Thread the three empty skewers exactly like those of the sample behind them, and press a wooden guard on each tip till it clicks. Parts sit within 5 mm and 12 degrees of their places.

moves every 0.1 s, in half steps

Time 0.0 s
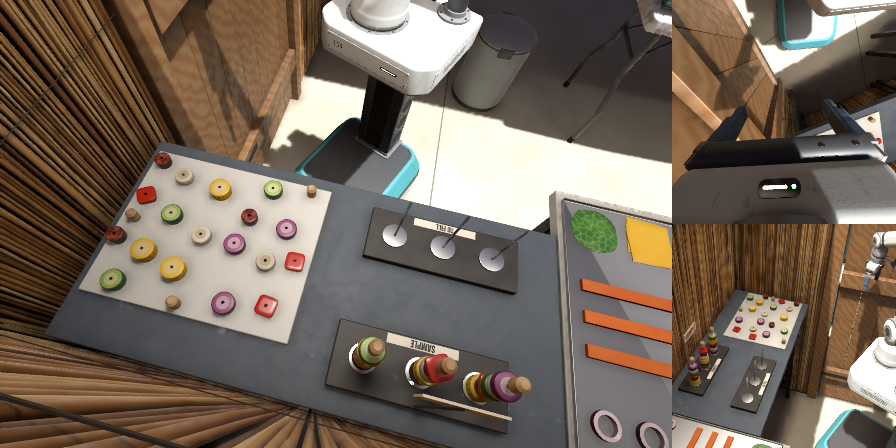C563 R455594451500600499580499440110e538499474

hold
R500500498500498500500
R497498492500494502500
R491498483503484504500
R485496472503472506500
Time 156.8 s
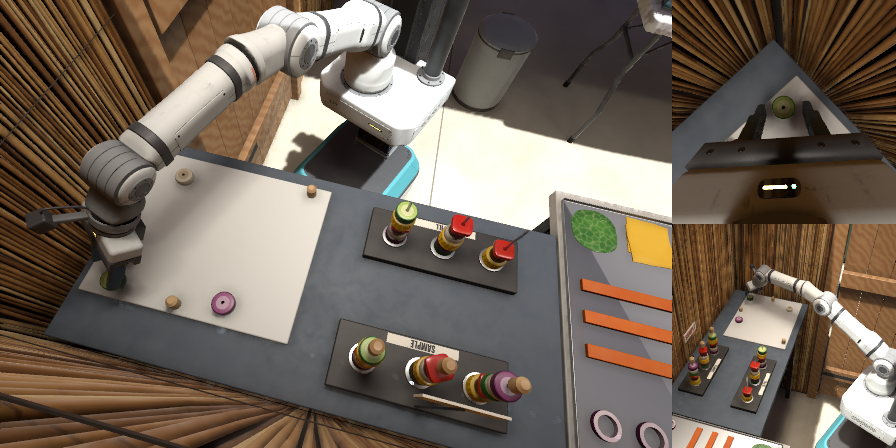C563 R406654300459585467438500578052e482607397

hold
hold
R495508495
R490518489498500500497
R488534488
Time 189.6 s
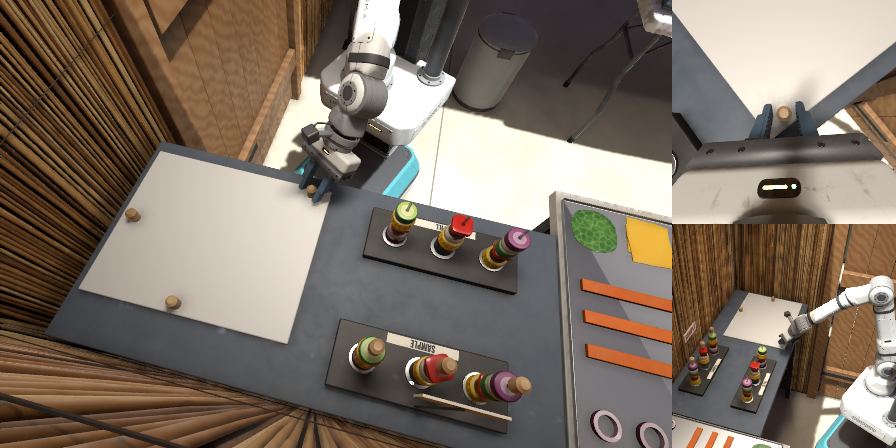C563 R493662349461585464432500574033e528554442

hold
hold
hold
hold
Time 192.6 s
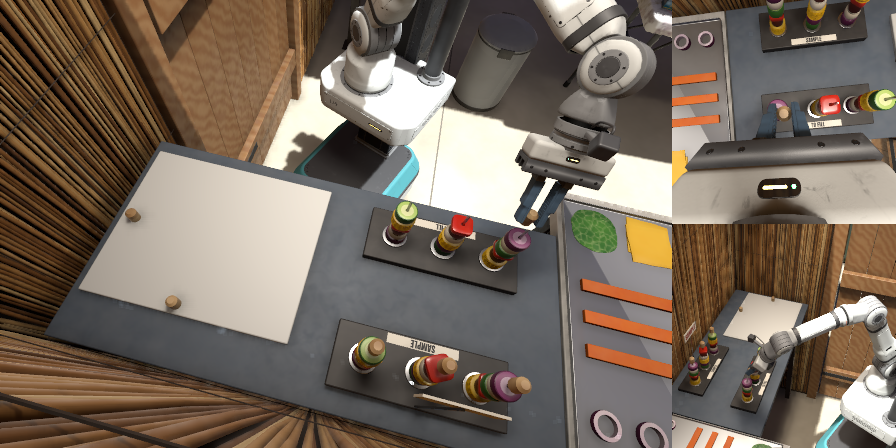C563 R585623314486585449403499525020e554561428

R513502482
R503500493500498500500
hold
hold
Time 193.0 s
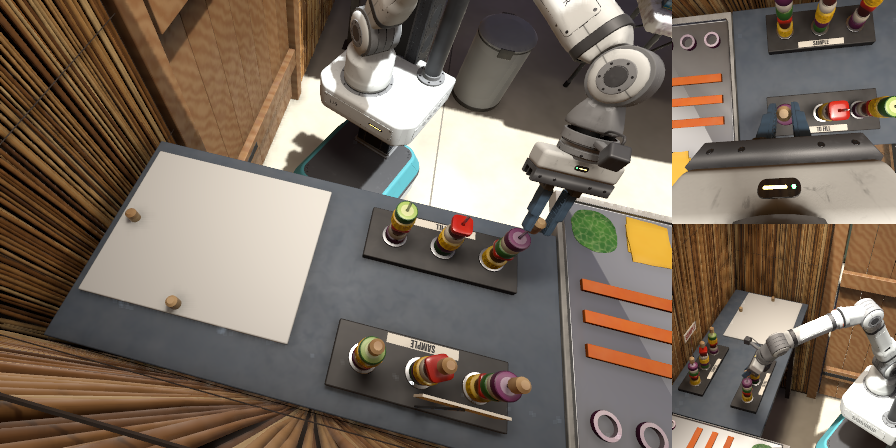C563 R587623312487585449403500524020e555563426

hold
R500504500
R500510500
R500516500
R498518500
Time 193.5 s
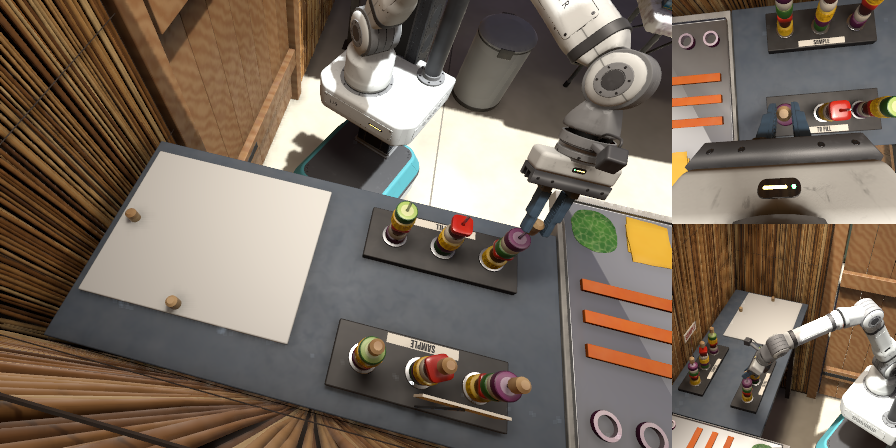C563 R587625312487585449403500524020e555563426

R498520502
R500520500
R500518500
R500516500
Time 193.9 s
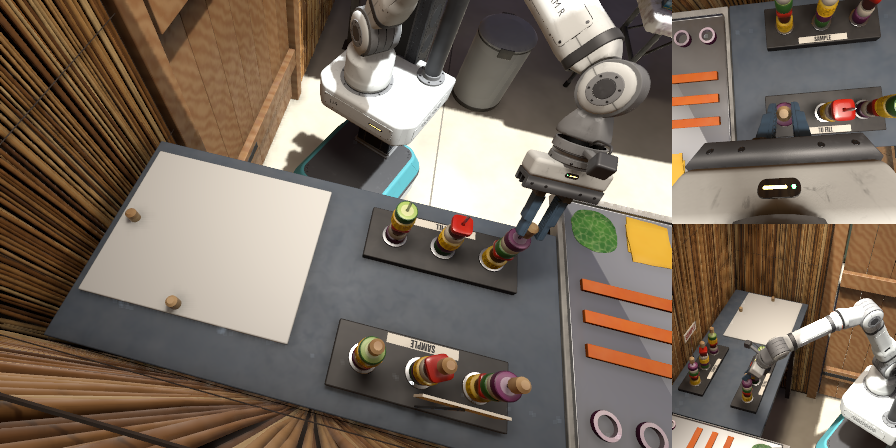C563 R586628312487585448403500524020e555563426

R500520500
R500522500
hold
hold
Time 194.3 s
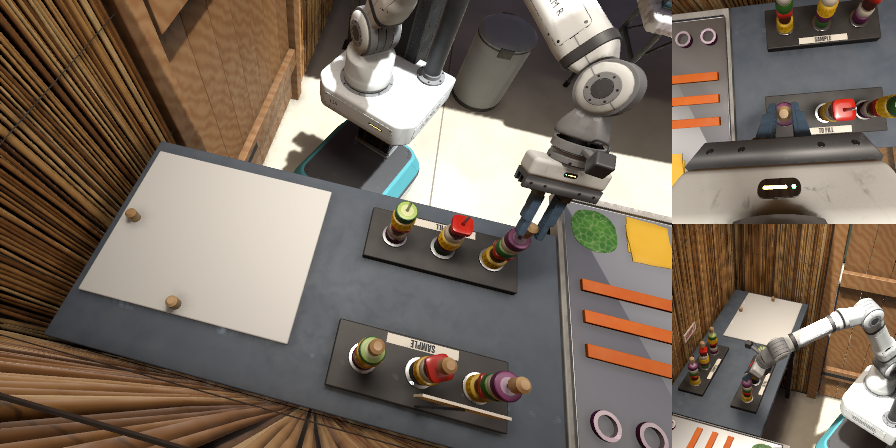C563 R586628312487584447403500524020e555563426

R500506500
R500494500
R500492500
R500490500
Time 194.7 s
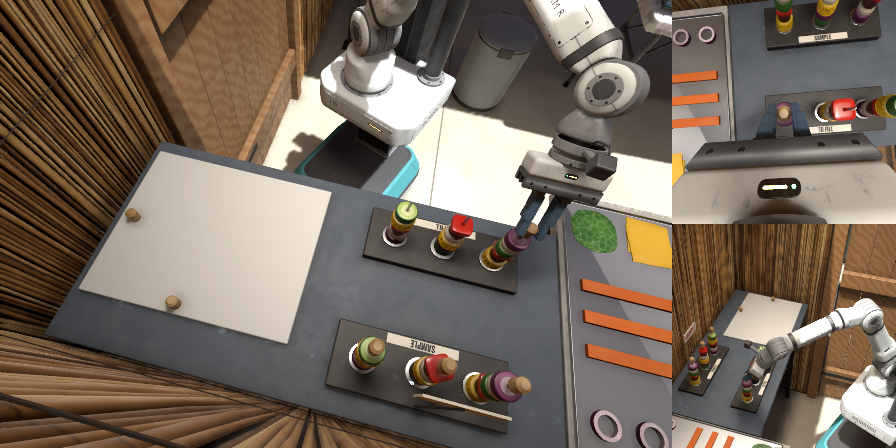C563 R586628312487585449403500524020e555563426

hold
hold
R500494500500500500512
R500498500
hold
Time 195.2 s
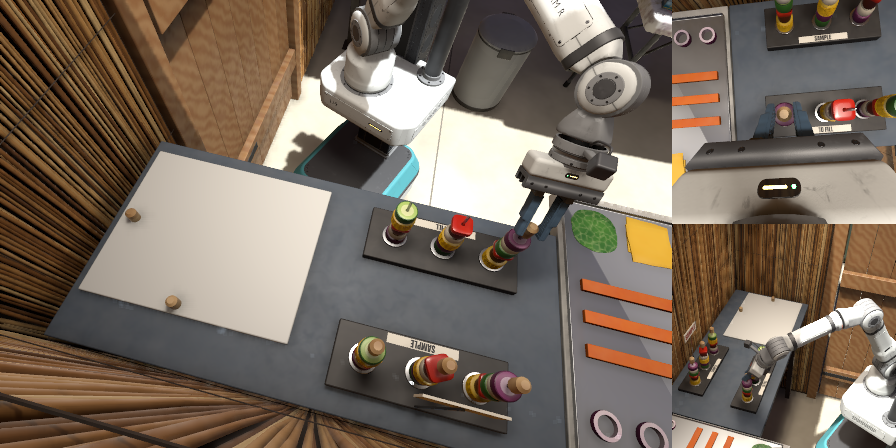C563 R586628312487585449403500524029e555563425

hold
hold
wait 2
R502486510
R503468520
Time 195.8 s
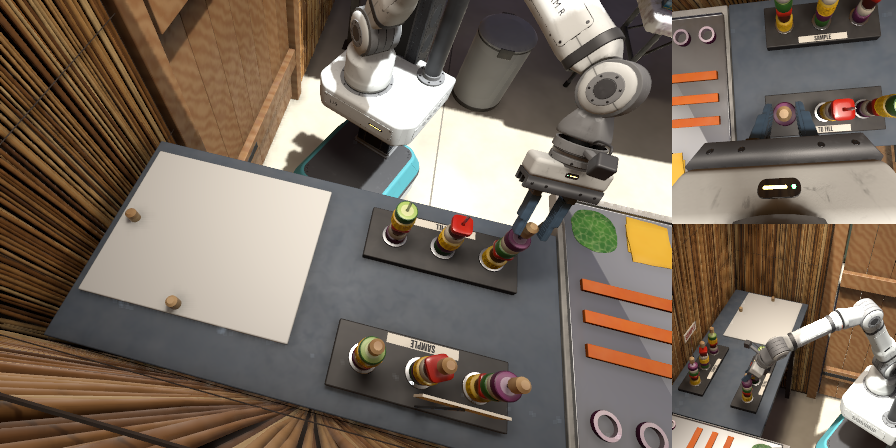C563 R586627313487585449403500524032e555563426

R501452528
R492452528
R468472516500504500500
R439494500500508500500
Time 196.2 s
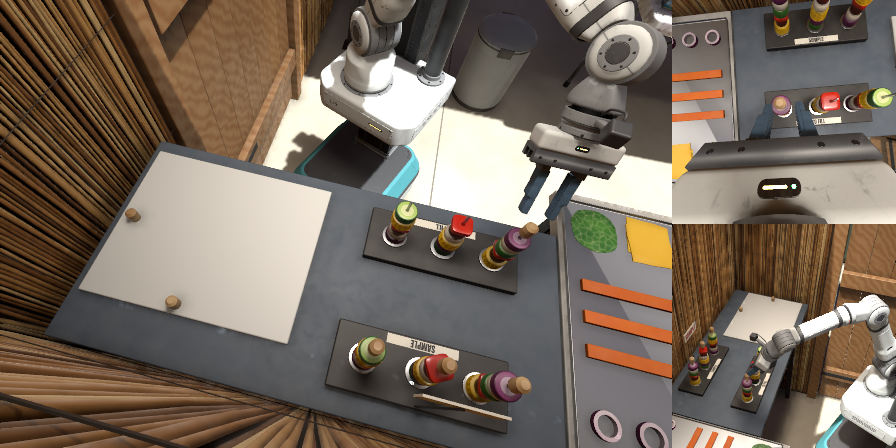C563 R585619318487585449403500524032e552559431

R409514487500510500500
R393524481500510500500
R385526481500510500500
R385528479500512500500
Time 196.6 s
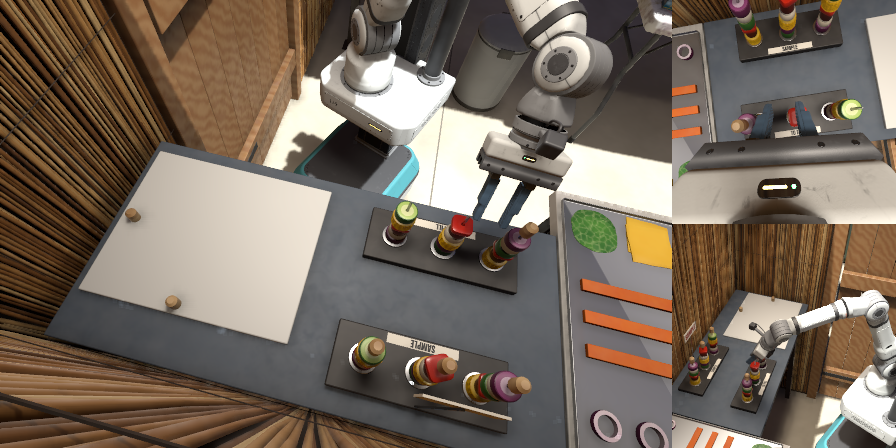C563 R564623314484585450405500531032e546558431

R383526479500512500500
R383528479500512500500
R383526479500512502500
R385526479500512502500
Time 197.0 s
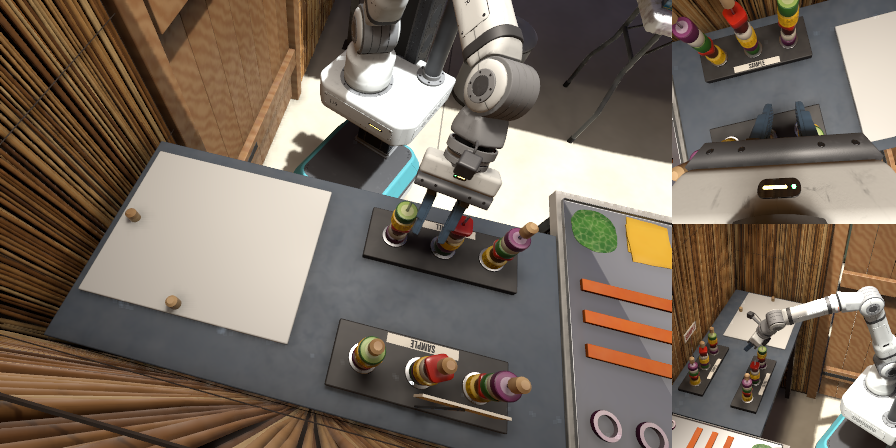C563 R541628310480585452408500539032e539559428

R385526479500510502500
R385526479498510500500
R383526481498512500500
R385526481500512500500
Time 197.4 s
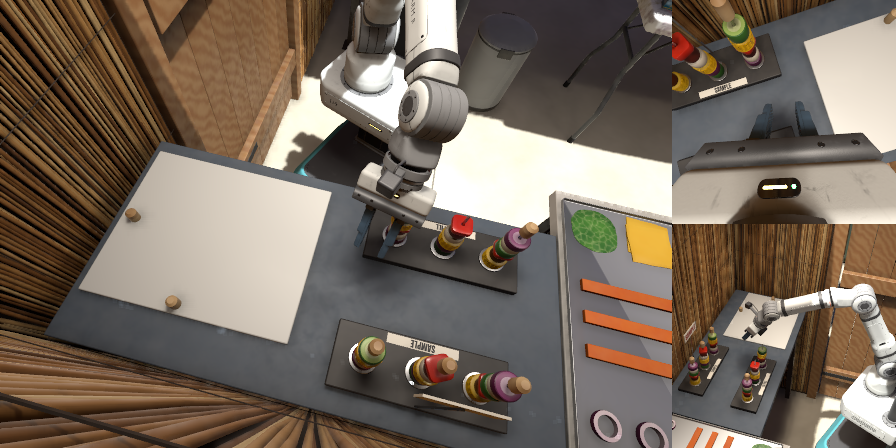C563 R517634305476585453411500546032e532561423

R383526479500512500500
R385528479500512500500
R385526479500512502500
R385526479500512502500
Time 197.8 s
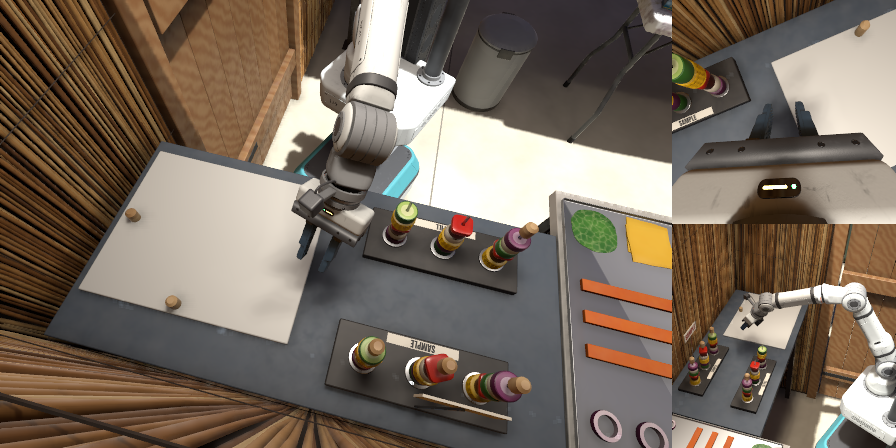C563 R497639302473585455415500552032e524566416

R383526479498512502500
R383526481498510500500
R385526481500510500500
R385526481500512500500
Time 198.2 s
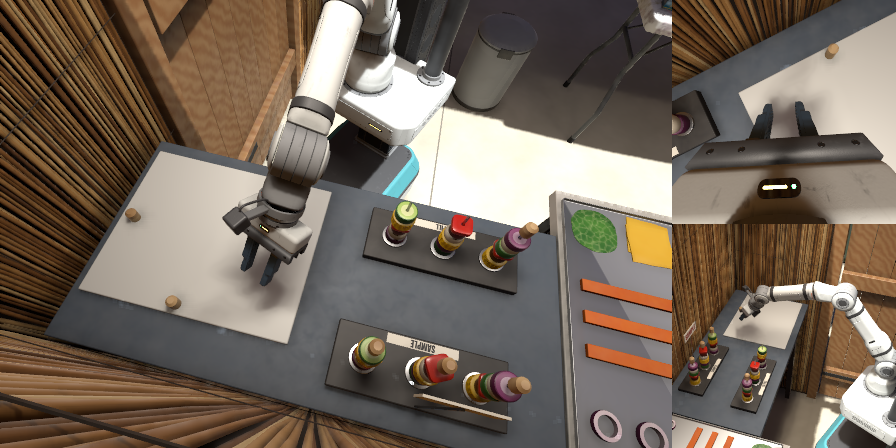C563 R470645297469585458419500559032e514574409

R385528479500512502500
R385526481500512502500
R389524480500510500500
R400522482498510500500
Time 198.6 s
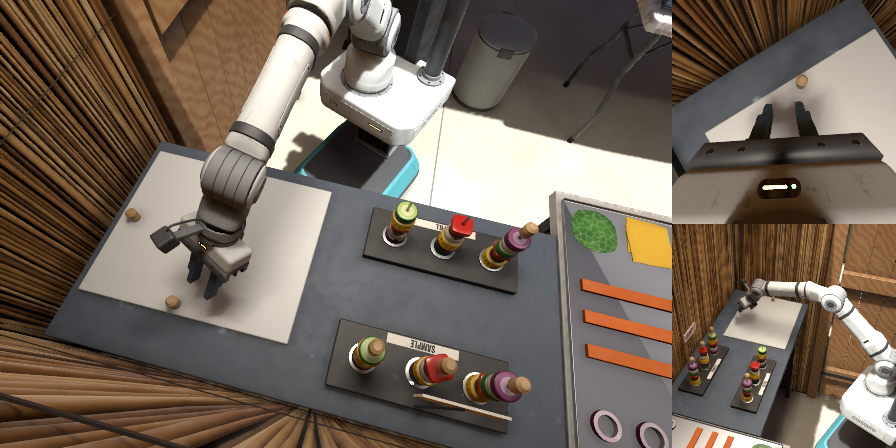C563 R447650292466585461425500566032e503586400

R425518486498508500500
R450512492
R477504496500502502500
hold
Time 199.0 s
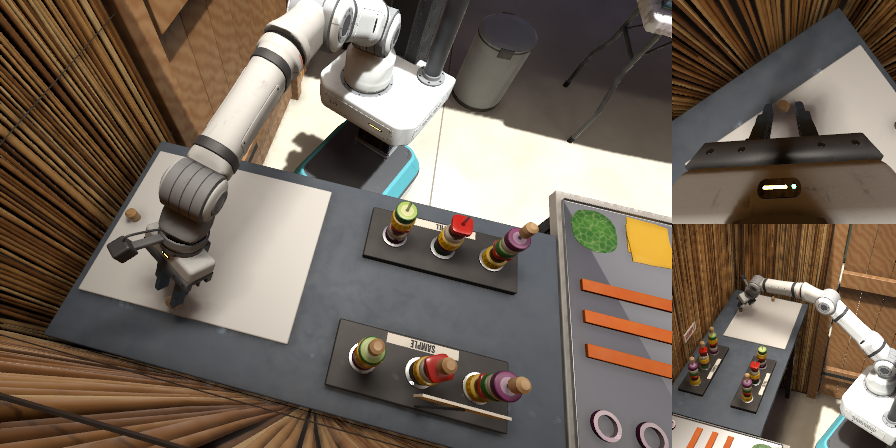C563 R435653290464585462427500568032e496594397

R502498500
hold
hold
R495510495
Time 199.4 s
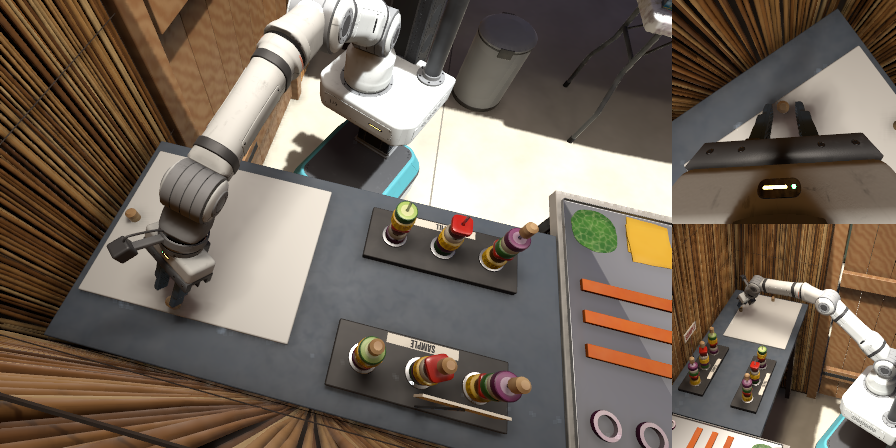C563 R435653290463585462427499569032e497594396

R490520488
R489534486
R492536489
R497532496
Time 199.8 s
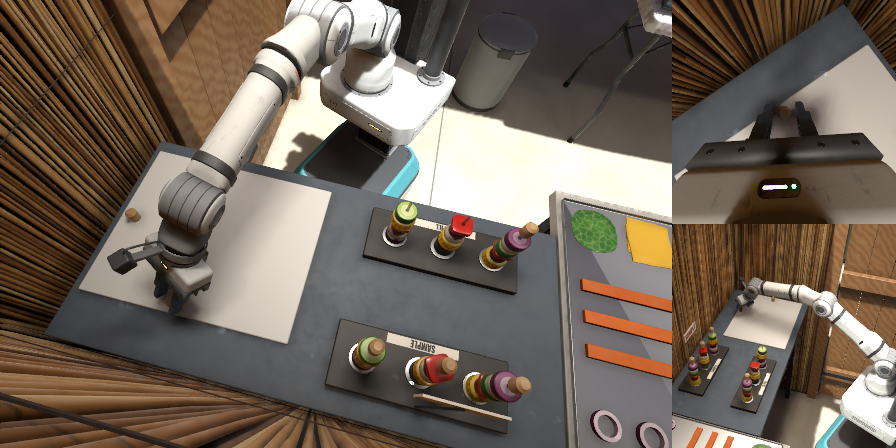C563 R434659288463585462427499569032e495599394

R498524498
R500512500
hold
hold
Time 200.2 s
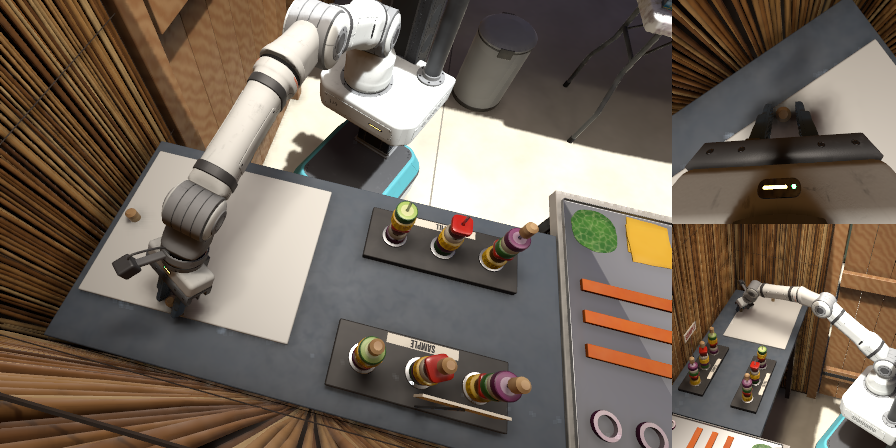C563 R433662288463585462427499569032e495600393

R500498502500500500468
hold
hold
hold
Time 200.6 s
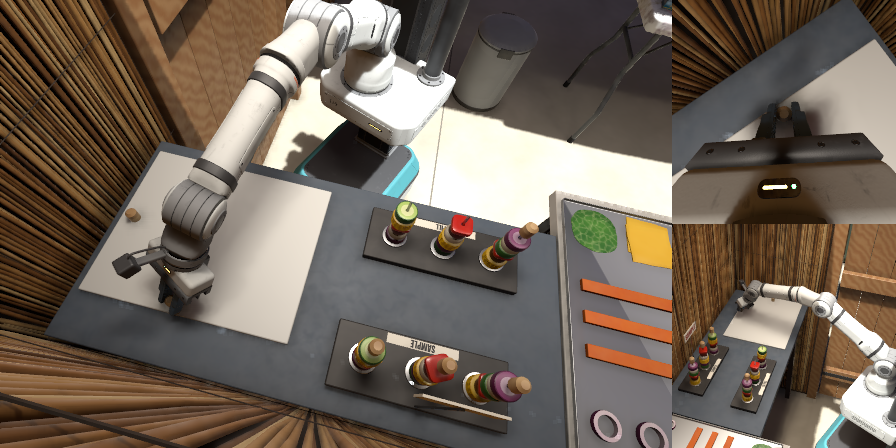C563 R433662288463585462427499569020e495600394

hold
hold
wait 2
R505484507
R511468514
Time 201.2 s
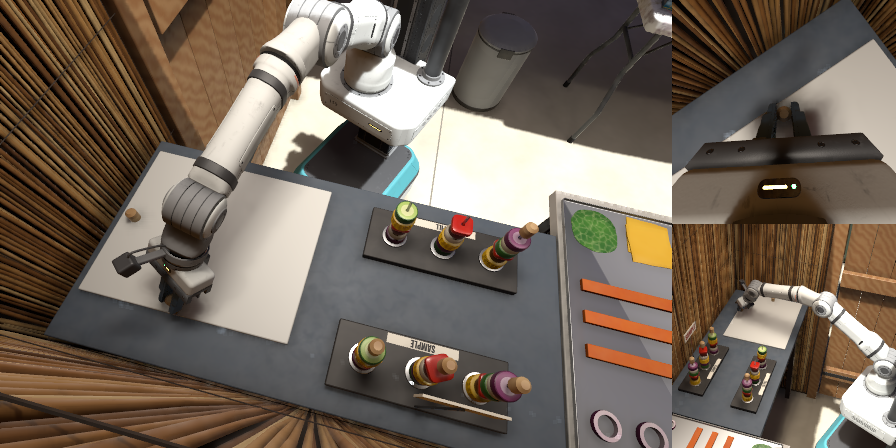C563 R433661288463585462427499569020e495599394

R523444527
R538434534
R565436534500494500500
R588450530500490500500
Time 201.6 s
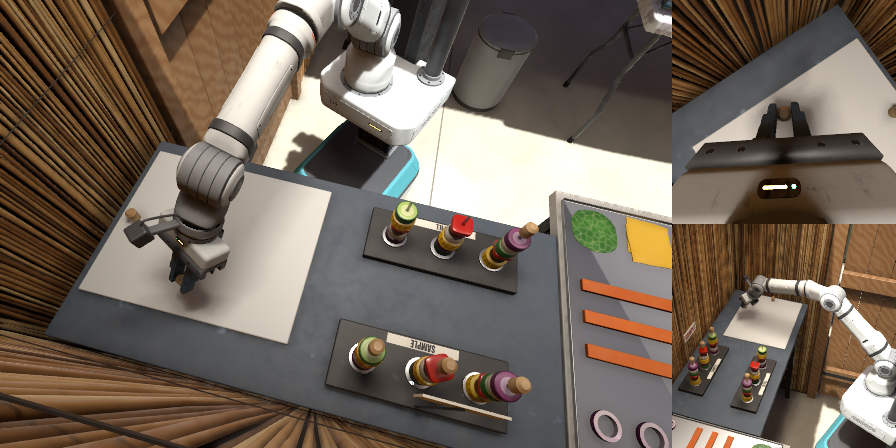C563 R443648295464585461425499567020e500586401

R603466523500486498500
R611470520500486498500
R611472520500486500500
R611472520502488500500
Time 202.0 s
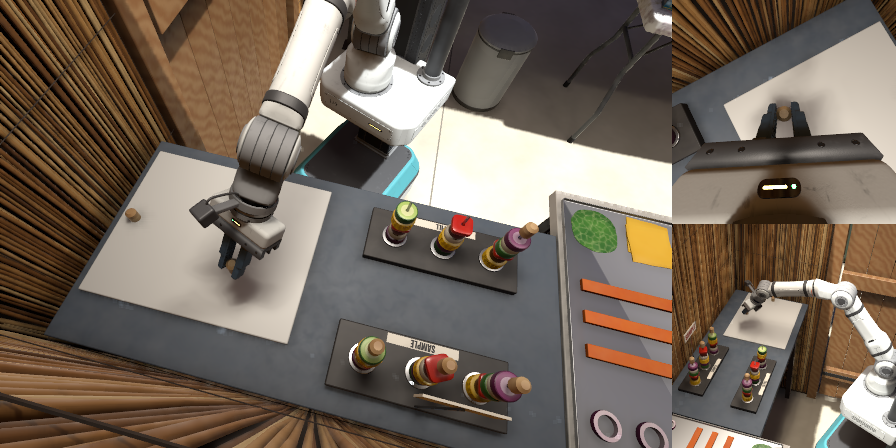C563 R465642299468584457420500559020e511574410

R609472520502488500500
R609472520502488498500
R611472520500486498500
R611472520500486500500
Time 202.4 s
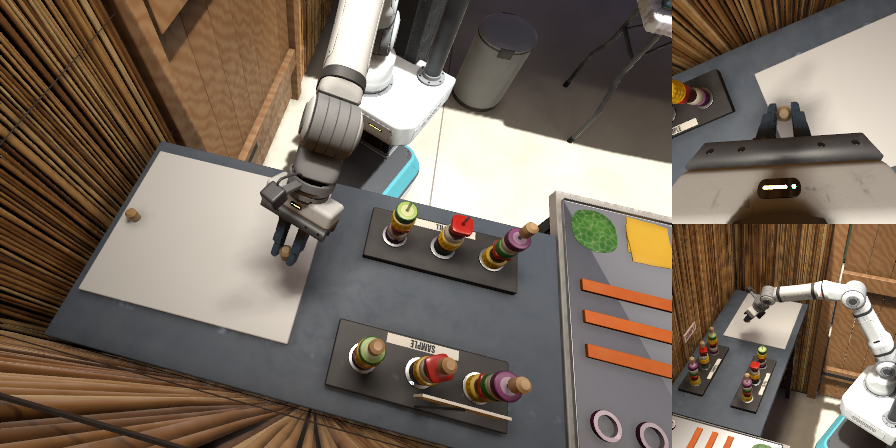C563 R488637303472585455415500552020e521566418

R611474520500486500500
R609474520500488500500
R609472520500488498500
R611472520502488498500
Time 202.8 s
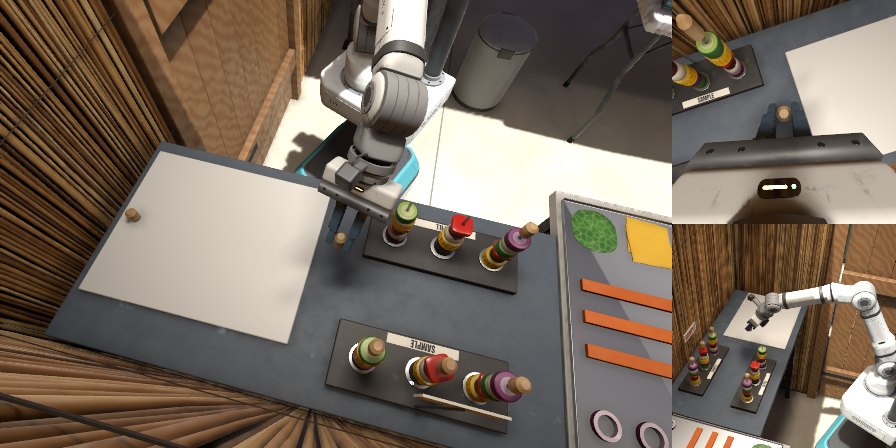C563 R510631308476585452410500544020e529560425

R611472520502486500500
R609474520500486500500
R609472520500486500500
R609472520500486498500
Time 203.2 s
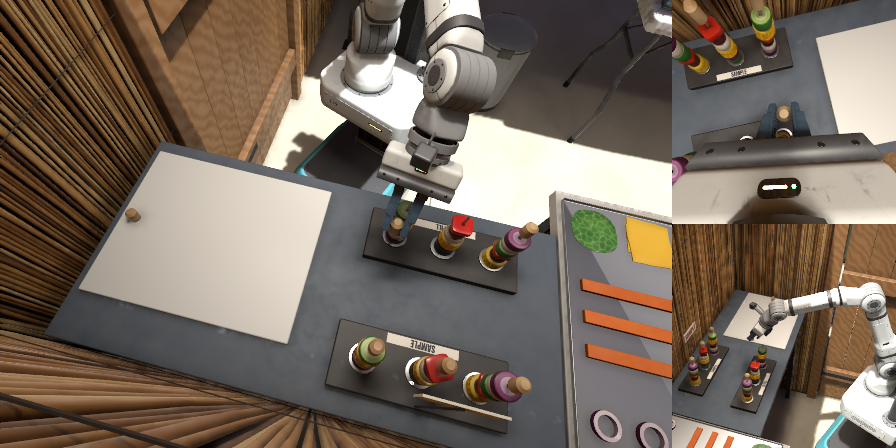C563 R532626312481585450406499535020e535557431

R611474520500486498500
R609476522500486500500
R605484521500486500500
R594498519500490500500
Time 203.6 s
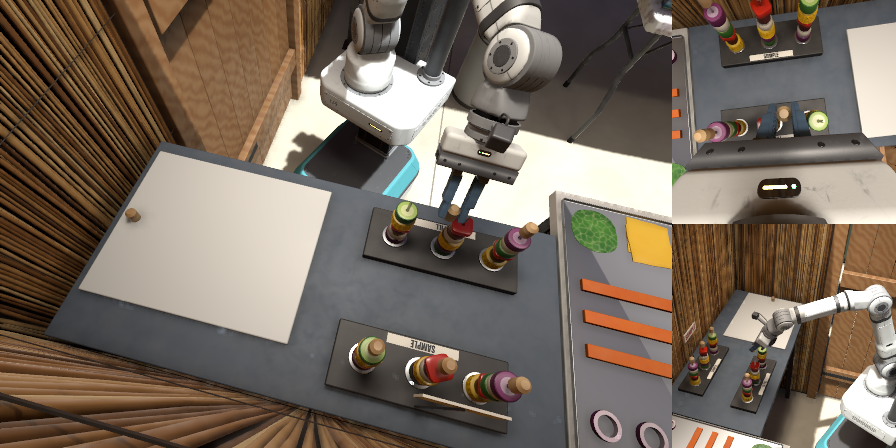C563 R554622316486585449404500526020e541556435

R569506513500492500500
R546508508
R521506505502498498500
hold
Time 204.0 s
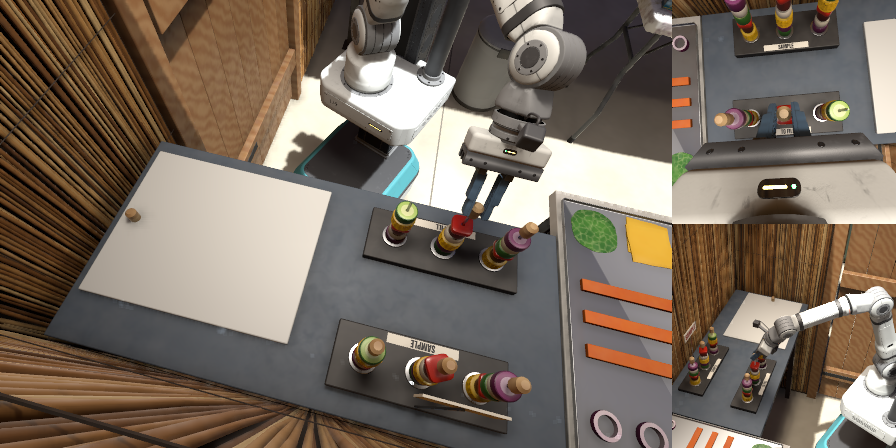C563 R562623318487585449403500524020e544556436

hold
R498506500
R500512500
R500516500
